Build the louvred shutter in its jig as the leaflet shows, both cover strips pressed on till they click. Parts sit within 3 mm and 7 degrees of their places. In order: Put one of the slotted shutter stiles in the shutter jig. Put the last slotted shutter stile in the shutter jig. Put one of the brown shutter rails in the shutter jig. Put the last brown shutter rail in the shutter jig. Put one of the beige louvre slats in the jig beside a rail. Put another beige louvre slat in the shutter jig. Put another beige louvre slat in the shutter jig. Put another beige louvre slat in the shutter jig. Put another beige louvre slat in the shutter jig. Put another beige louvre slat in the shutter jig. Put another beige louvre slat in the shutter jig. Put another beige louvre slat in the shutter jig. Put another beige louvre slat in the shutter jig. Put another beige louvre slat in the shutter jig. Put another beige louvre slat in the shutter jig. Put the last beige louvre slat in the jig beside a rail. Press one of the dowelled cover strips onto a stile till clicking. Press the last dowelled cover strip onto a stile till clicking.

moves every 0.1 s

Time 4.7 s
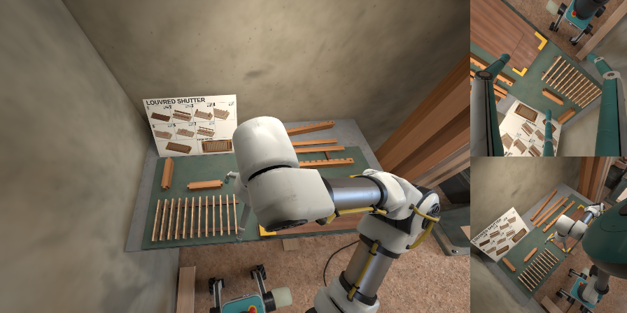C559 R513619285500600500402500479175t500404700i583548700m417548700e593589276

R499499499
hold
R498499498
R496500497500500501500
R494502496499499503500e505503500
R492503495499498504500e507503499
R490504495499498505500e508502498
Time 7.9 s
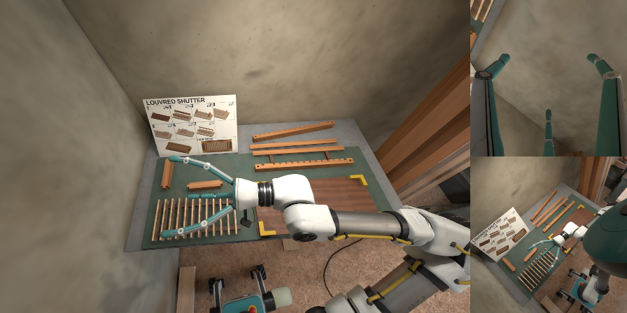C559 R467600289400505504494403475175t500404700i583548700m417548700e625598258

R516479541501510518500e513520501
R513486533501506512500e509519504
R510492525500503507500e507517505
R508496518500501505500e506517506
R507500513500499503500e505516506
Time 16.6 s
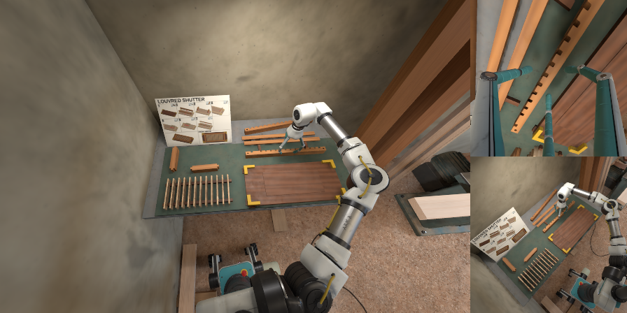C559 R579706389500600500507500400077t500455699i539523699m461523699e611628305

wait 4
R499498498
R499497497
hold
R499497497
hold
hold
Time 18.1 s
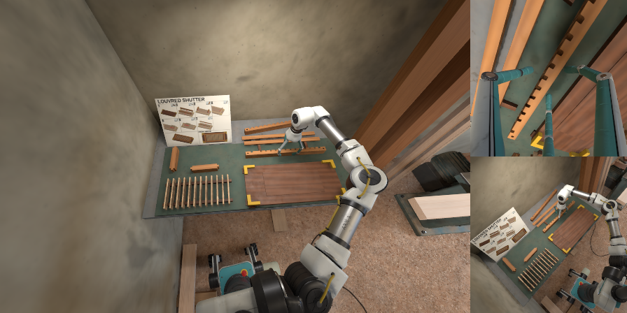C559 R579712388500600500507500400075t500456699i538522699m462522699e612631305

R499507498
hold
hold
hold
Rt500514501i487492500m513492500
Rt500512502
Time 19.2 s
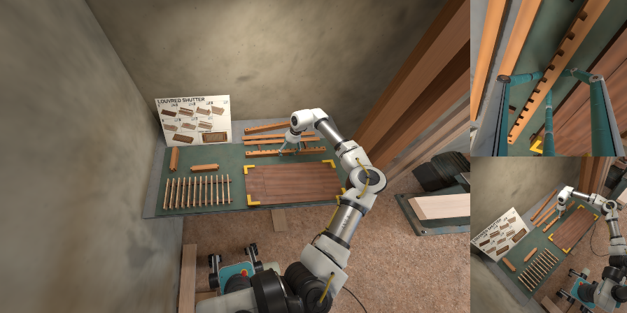C559 R579715388500600500507500400040t500480701i525515700m475515700e612632305

Rt500515498i495495499
R499499498500499499500t500517497i497494499m504494499
Rt500520495i498493498m503493498
Rt500523492i499491497m502491496
R500499498500500500500i500489496m500489496
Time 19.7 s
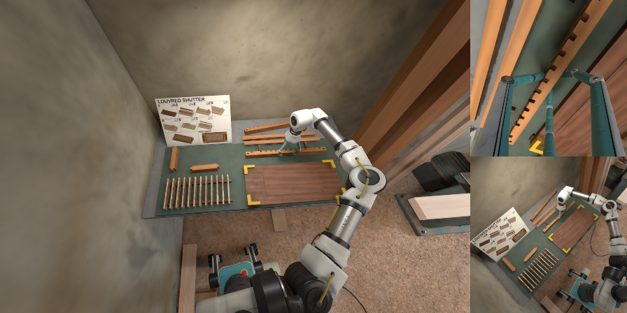C559 R579715388501600500507500400038t500484701i524518699m475518699e612631305

hold
hold
R499488498
R499476498
R499458497
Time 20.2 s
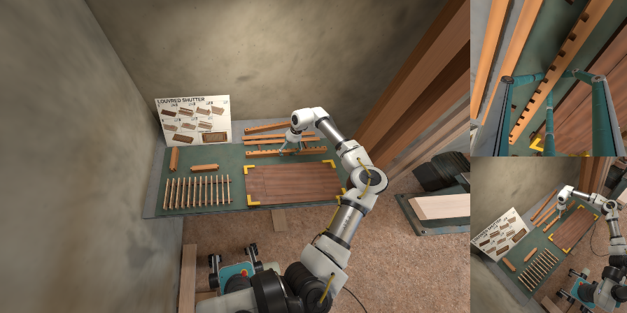C559 R579711388500600500507500400038t500485701i524518698m475518698e612631304

R499447492
R500449473t500508497i501494503m500494502
R503459452499500500500t500512495i501490503m500491503
R505474431498500501500t500516493i500487503m501487503e542497457
R506486420t500521492i501484500m501485501
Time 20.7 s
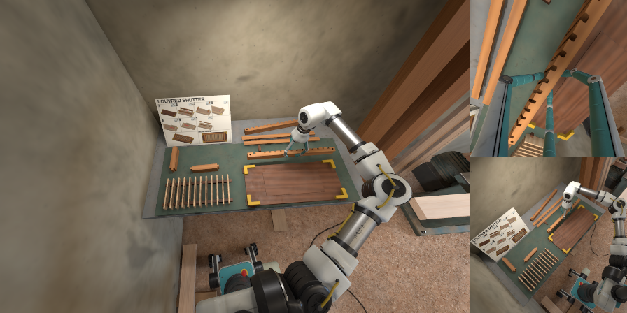C559 R580695373500600500507500400038t500483700i525517702m475517702e621626296

R505494414498501502500t500522492i501482498m500482498
R505498412i502483496m499482496
R505498412497501502500
R505499413
R505502419497500501500
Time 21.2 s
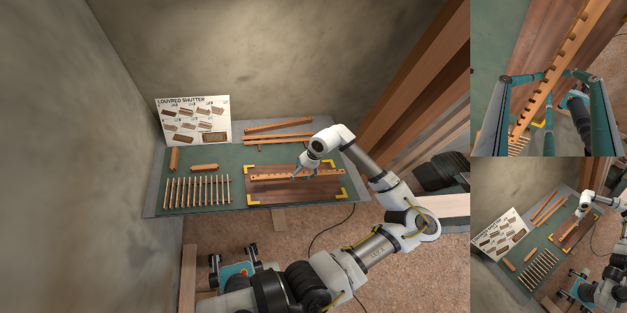C559 R582695338498600499506499400038t500483700i525515701m475516701e639636274

R504508429
R502514449
R501518469498500501500
R500515486
R500510494
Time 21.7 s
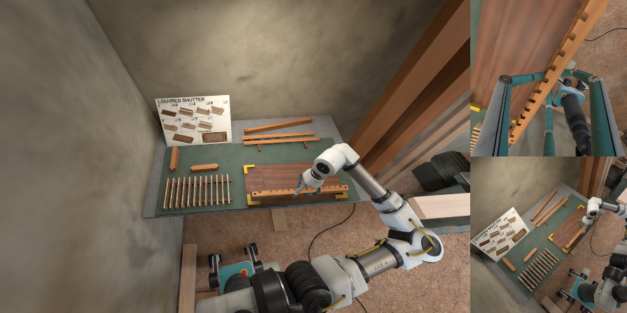C559 R583701322496600497507497400038t500483700i525515701m475516701e645648261

R499504497499500500500
R499501498
hold
R499499499
hold
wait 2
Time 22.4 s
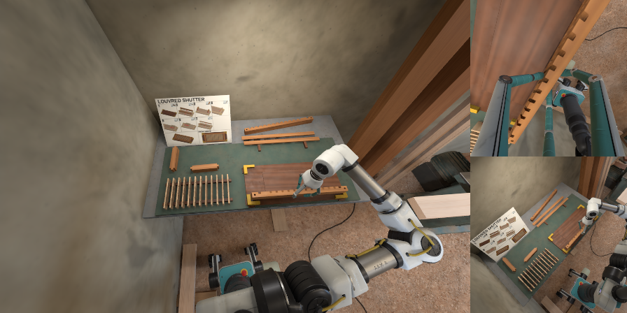C559 R583703321496600496507496400038t500483700i525515701m475516701e645649261

hold
R498498499499500500500
R497499499498501500500
R497500499
R498501499
R499503499
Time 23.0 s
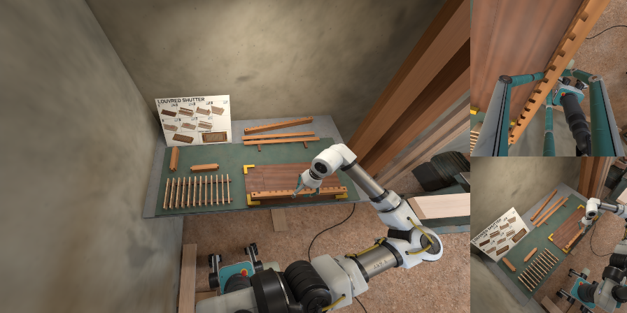C559 R583703321496600494506494400038t500483700i525515701m475516701e645648262

R499504499
R499505499
R499505499
R501503498
R503501498
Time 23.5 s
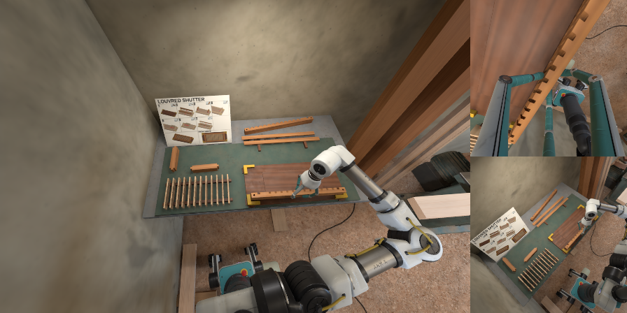C559 R583706321496600494506494400038t500483700i525515701m475516701e645649261

R503500499500500499500
R501501499500500498500
R499503499500500497500
R498504498501500497500
R498504497501500497500
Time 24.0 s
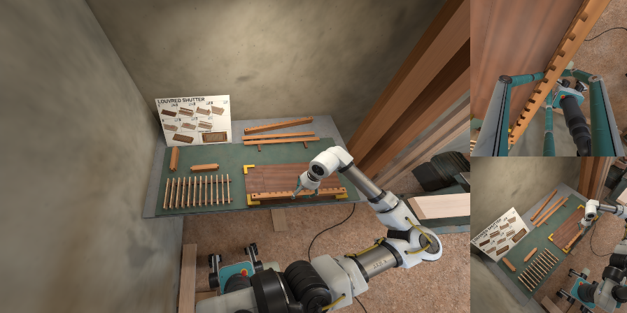C559 R584708321499600494506494400038t500483700i525515701m475516701e645649261

R498503497
R498503497
R499503498500500500500
R499504498
R499504499
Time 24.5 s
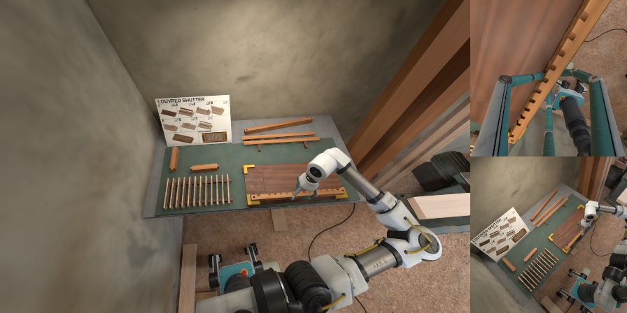C559 R584710321500600495506495400038t500483700i525515701m475516701e645649261

R499503499
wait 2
Rt500505499i500499499m500499499
Rt500501500i500499500m500499500
R499499499t500499500i501500500m499500500
R499496498t500499500
R499489498t500499499i503500500m497500500
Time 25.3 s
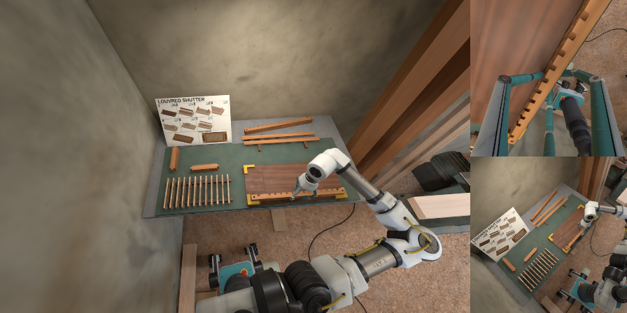C559 R584711321500600495506495400041t500480701i526517700m475518701e645649262

R499479499t500498499
R499467499500502500500t500493499i506502500m494502500
R499459499501505500500t500484499i509504499m492503499
R499463499502514499500t500481500i512506499m489505499
R499471498503523499500t500484500i511506499m489505499
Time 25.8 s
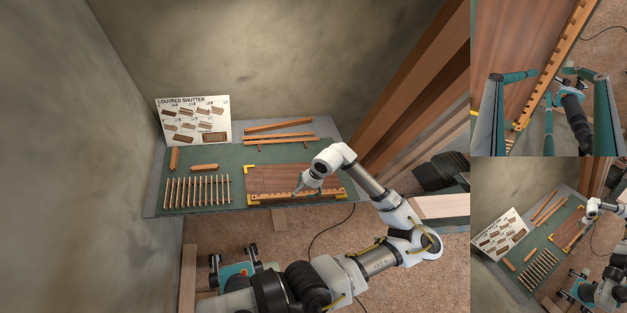C559 R584699321500600496500496400065t500464699i536521700m466521700e644647263

R499480498503528499500i506504500m494503500
R499485498503527499500i501501500m498500500
R499489498502522499500i498499500m502499500
R499492498502516499500i496498500
R499495499501509500500i497498500m502499500
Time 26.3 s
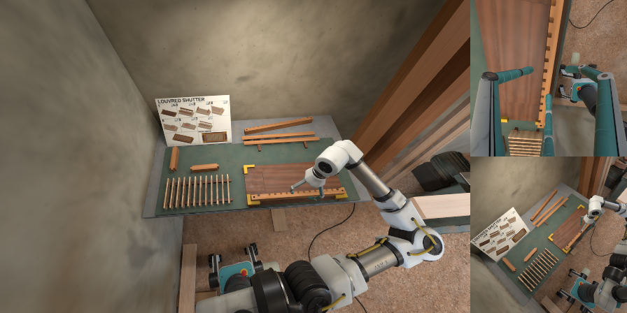C559 R584693321500600499466499406077t500456700i540523699m461523700e645646263

hold
hold
hold
B500500501
B503498508
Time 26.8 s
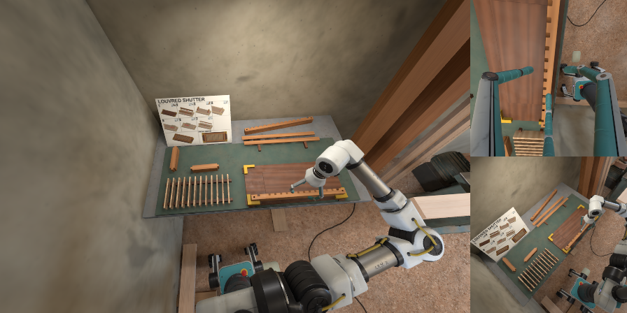C559 R584693321500600500463500407075t500456700i538522699m462522700e645646262

B508494523
B515489539
B520486552
B524484562
B526483569
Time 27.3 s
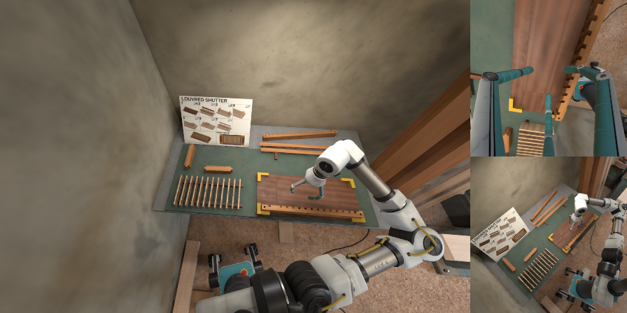C559 R584693321500600500463500407075t500456700i538522699m462522700e645646258

B528483572
B527483570
B524485563
B519487552
B516490539
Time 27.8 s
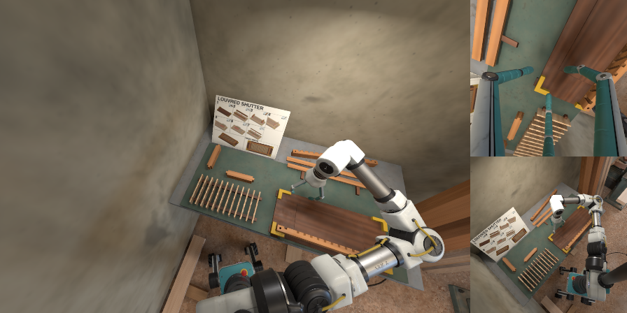C560 R586692318501600499463499407075t500456700i538522699m462522700e650646254

B513493523
hold
hold
hold
hold
